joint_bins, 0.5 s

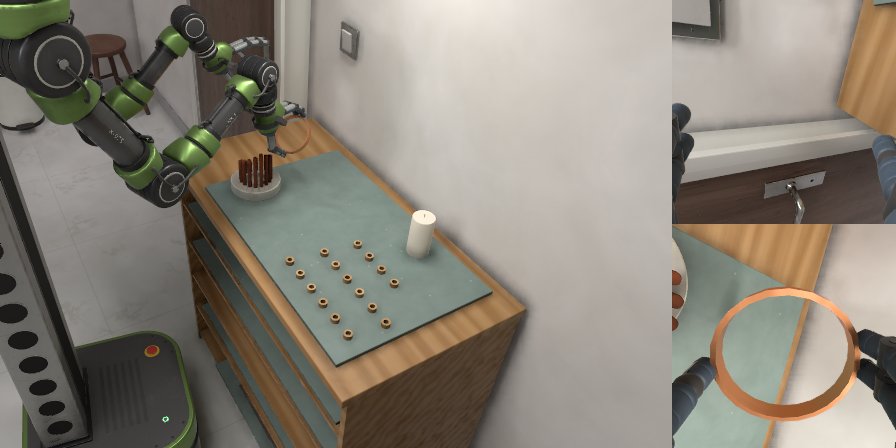R joints -31 23 97 -4 -113 -7, 606 90 1036, 61 38 -70, 53 45 71, 99, tips 0 -58 145, 12 58 146, -12 58 146. L joints 12 2 132 0 -106 0, 576 327 1126, 91 19 -38, -37 -8 -93, 126, tips 0 75 145, 12 -74 147, -12 -74 147. Torso joints 697. Base. Camera 166 -1184 1825, 33 70 -63, 92 -37 6

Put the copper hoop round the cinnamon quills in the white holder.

119 129 128 83 128 58 170 128 128 128 128 128 128 128 128 128 128 128 128 128 128 128 255 128 128 128 128 128 128 128 128 128 128 128 128 128
